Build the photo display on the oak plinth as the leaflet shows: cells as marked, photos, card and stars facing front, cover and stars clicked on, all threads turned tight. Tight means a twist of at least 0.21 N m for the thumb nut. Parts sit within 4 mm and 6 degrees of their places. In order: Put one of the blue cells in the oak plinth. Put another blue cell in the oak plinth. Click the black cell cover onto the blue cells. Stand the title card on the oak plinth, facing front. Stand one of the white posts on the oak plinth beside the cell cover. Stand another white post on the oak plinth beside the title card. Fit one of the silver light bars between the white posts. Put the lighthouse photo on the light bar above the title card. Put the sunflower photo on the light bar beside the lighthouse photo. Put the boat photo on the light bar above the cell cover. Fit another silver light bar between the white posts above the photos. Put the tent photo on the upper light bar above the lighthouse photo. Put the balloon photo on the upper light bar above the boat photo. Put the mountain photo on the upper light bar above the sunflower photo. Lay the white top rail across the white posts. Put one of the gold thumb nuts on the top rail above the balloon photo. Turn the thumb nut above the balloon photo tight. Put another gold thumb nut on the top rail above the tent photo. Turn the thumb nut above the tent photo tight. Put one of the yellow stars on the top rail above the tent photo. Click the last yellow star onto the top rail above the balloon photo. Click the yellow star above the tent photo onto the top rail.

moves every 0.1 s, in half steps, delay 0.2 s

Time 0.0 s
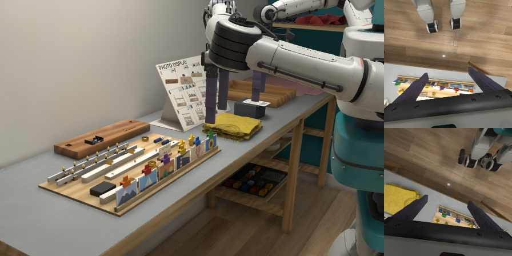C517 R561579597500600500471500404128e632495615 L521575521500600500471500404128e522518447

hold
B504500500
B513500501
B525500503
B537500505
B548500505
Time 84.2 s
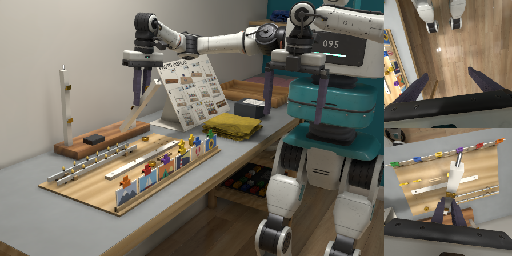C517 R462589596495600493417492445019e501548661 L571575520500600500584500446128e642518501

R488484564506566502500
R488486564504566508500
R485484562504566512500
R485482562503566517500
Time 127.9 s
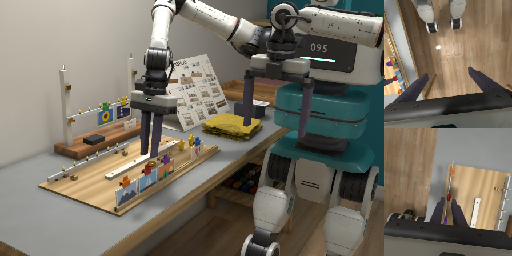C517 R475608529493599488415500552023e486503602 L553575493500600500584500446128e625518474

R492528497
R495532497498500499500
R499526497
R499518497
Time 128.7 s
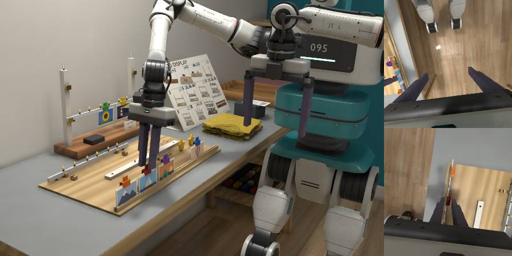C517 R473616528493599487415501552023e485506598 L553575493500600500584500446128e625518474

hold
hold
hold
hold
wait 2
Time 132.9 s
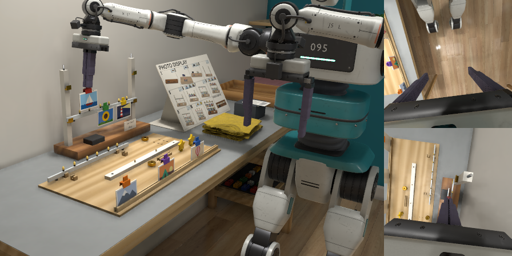C517 R414582611492599487416501554002e489529645 L553575493500600500584500446128e625518474

R492558504e501504503
R493544507
R493524503
R497508501
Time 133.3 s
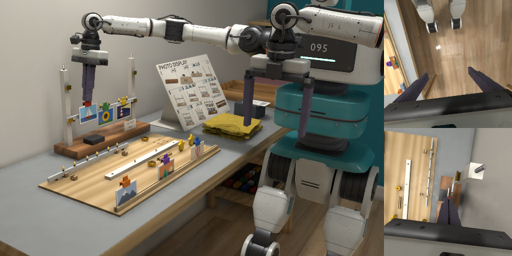C517 R413593612492599487416501554002e489532646 L553575493500600500584500446128e625518474

hold
hold
hold
R499504502
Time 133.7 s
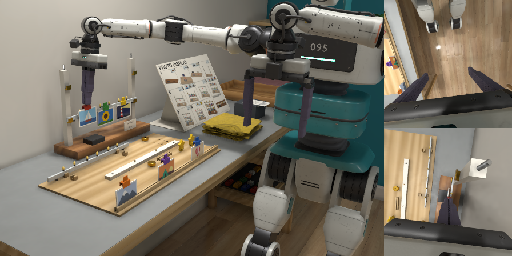C517 R413594612492599487416500554002e489532646 L553575493500600500584500446128e625518474

R496506502
R494512501
R493516500501500503500
R493518500
R496516502
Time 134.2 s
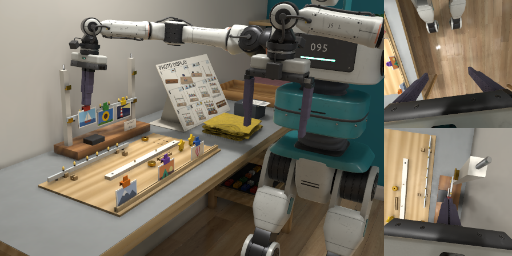C517 R412596612492599487416500554002e488534645 L553575493500600500584500446128e625518474

R497518501
R499514502
R500510500
R500504500
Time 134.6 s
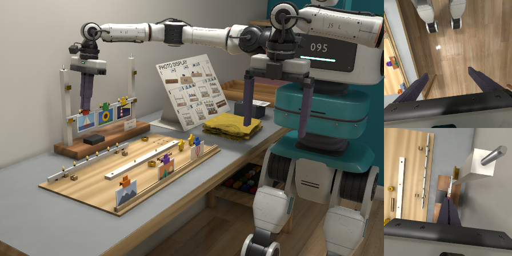C517 R411600612491599487416499554002e488534645 L553575493500600500584500446128e625518474

hold
hold
R500504500498500499515
hold
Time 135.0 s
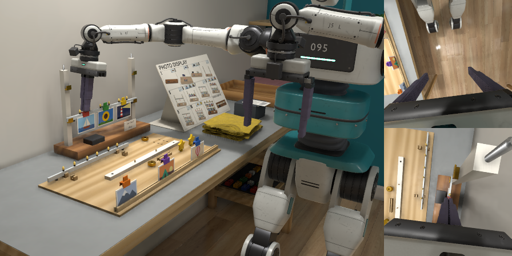C517 R411601612491599487416499554002e488534645 L553575493500600500584500446128e625518474

hold
hold
hold
hold
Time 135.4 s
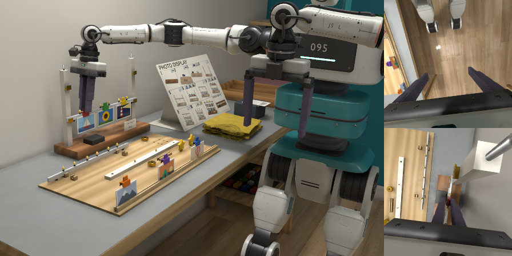C517 R411601612491599487416500554017e488534645 L553575493500600500584500446128e625518474

hold
hold
R500488500
R503476499502500501507
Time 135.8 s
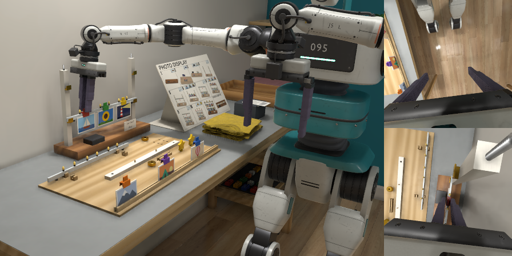C517 R411601612491599487416500554017e488534645 L553575493500600500584500446128e625518474

R510462492503500499500
R520452477504498498500
R535460456506498494500
R546476442507498493500
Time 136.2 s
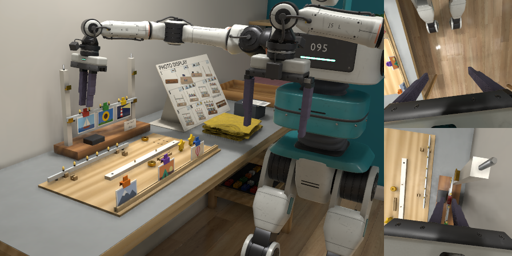C517 R413593610492599488416499554024e488533645 L553575493500600500584500446128e625518474

R548500440509500494500
R541524446508500496500
R536554454506498494500
R530576462504498493500
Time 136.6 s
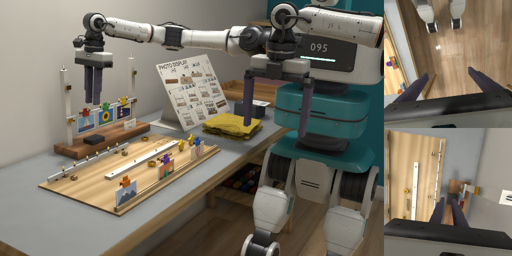C517 R422591599495600494416499554024e487538643 L553575493500600500584500446128e625518474

R526584465505500496500
R525584466504500498500e501542488
R523578470502500497500
R518568476502500497500
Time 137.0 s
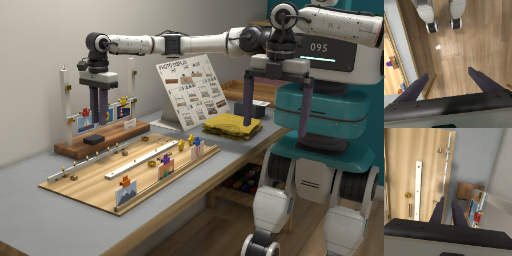C517 R429610589499600499415500553024e486547640 L553575493500600500584500446128e625518474

R509548487
R504528493
R501512498
hold
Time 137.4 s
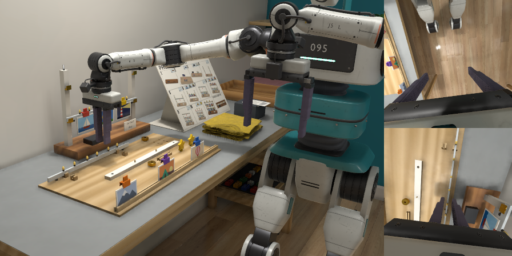C517 R431621586500600500415500553024e486553637 L553575493500600500584500446128e625518474

hold
hold
R498506499500498500500
R497514498
R497526498
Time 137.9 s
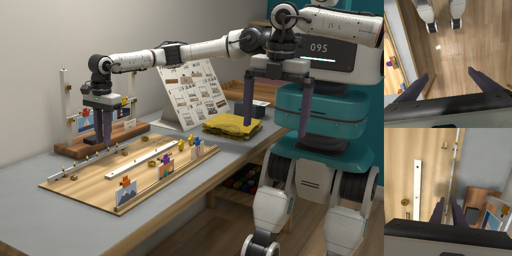C517 R431622586500600500415500552024e486554637 L553575493500600500584500446128e625518474

R497536498
R498540499
R500536500
R500524500
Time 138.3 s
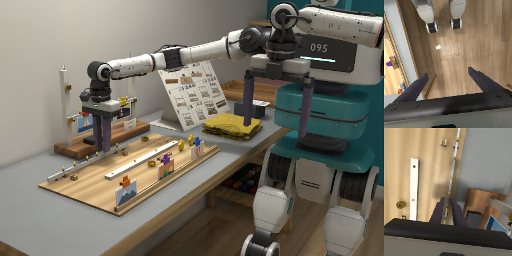C517 R431629585500600500415500552024e487557635 L553575493500600500584500446128e625518474

R500514500
hold
hold
hold
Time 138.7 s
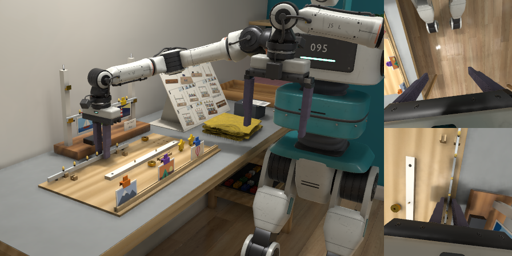C517 R431633585500600500415500552024e487559635 L553575493500600500584500446128e625518474

R500500500500498500476
hold
hold
hold
hold
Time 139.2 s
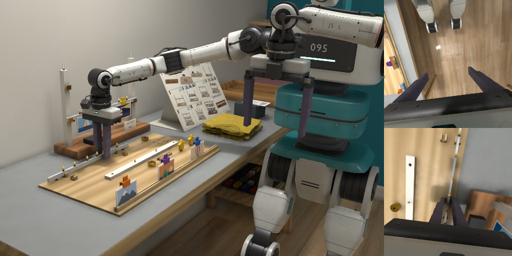C517 R431633585500600500414500551024e487559635 L553575493500600500584500446128e625518474

hold
hold
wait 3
R500492500
R500484500
